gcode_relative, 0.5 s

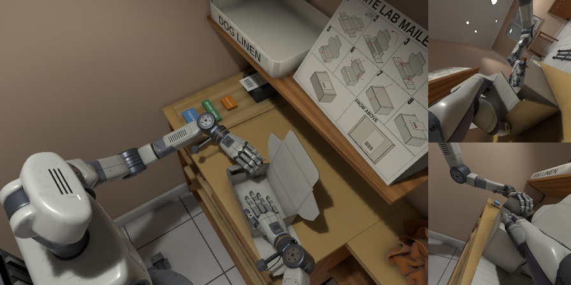R 494 -102 809, -2 48 -88, 30 84 45, 28, tips 50 106 74, 27 143 97, 4 153 102, -17 142 101, -40 123 85. L 596 51 884, 29 -69 -66, 21 72 -66, 61, tips 13 -2 124, 21 -80 125, 4 -77 125, -12 -88 121, -28 -84 109. Base. Camera 189 -404 1894, 30 50 -81, 79 -60 -8

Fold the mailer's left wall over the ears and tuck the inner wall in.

T1 G91 G1 X0.0 Y0.0 Z0.0 A0.0 B0.0 C0.0 S28.4
T2 G91 G1 X-3.7 Y-10.4 Z-5.9 A9.4 B-2.8 C-0.1 S46.2
T2 M100 (thumb) 1.5 0.5 0.0
